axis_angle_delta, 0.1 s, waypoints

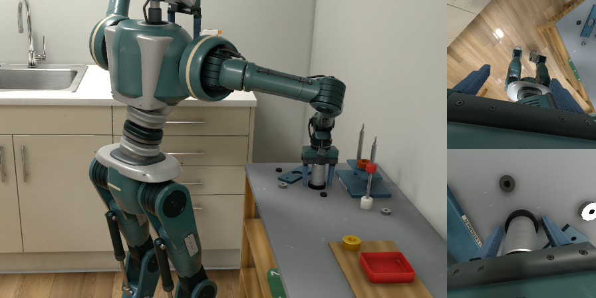R 438 -337 836, 0 0 -100, -76 65 0, 72. L 260 126 1270, 0 0 -100, 0 -100 0, 110. Base. Camera -1093 -1340 1626, 68 64 -36, 69 -72 4

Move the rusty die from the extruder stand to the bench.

right position: 0.0 0.0 0.5; rotation: -0.22 0.26 -0.94 0.6
left position: 0.0 0.0 0.0
base: 0.0 0.0 0.0
